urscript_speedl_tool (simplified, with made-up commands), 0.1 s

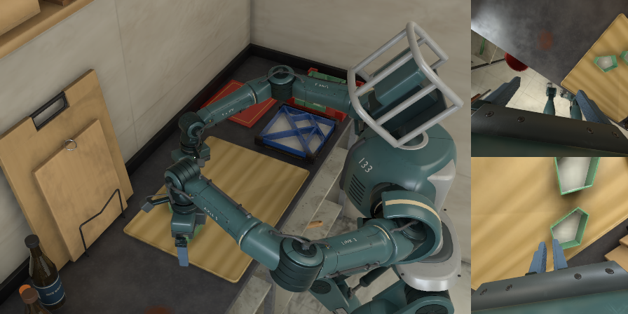R -144 1231 1277, -7 100 -6, -82 -9 -57, 13. L -112 1030 864, 0 100 0, 12 0 99, 110. Base. Camera 1301, 0 66 75, 100 0 0

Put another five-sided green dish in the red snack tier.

right: speedl(in_tool([0.011, 0.028, 0.057, 0.00, 0.00, 0.00]), a=5)
right: rq_move(224)
left: speedl(in_tool([0.000, 0.000, 0.000, 0.00, 0.00, 0.00]), a=5)
left: rq_move(0)
set_base([0.000, 0.000, 0.00])
